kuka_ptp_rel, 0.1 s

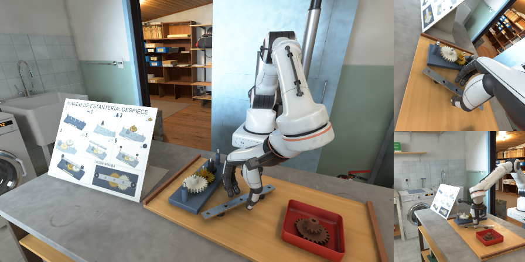R joints -18 44 71 -61 116 105, 636 86 903, -1 1 -100, -52 -85 0, 44, tips 21 34 177, 34 99 178, 9 99 178, -14 57 94, -30 56 85. Torso joints 484. Base. Camera 1104 210 1306, -80 -46 -38, -49 87 -2

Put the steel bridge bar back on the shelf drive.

PTP_REL {A1 -0.02, A2 0.09, A3 0.11, A4 0.16, A5 -0.26, A6 0.23}
GRIP(44.4)
